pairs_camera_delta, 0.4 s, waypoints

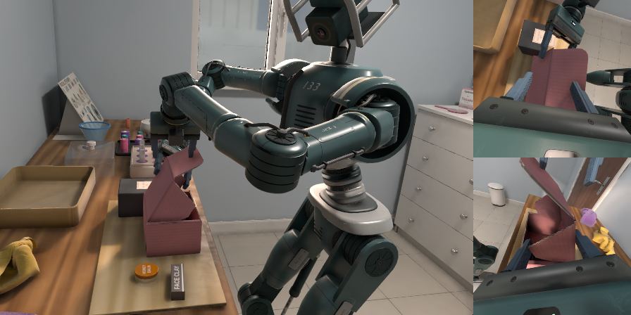R -177 54 1083, 4 58 -81, -81 -46 -37, 80. L -156 -13 974, -18 61 77, 97 -1 23, 75. Base. Camera 545, 7 -95 -31

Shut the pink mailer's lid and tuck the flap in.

R: position x=+0 y=-1 z=-1 rotation rx=+0.3 ry=+0.0 rz=-0.5 grip=-6 | L: position x=+4 y=+49 z=+18 rotation rx=+0.1 ry=-0.1 rz=-0.1 grip=+1 | base forward=+0 left=+0 turn_left=+0.0
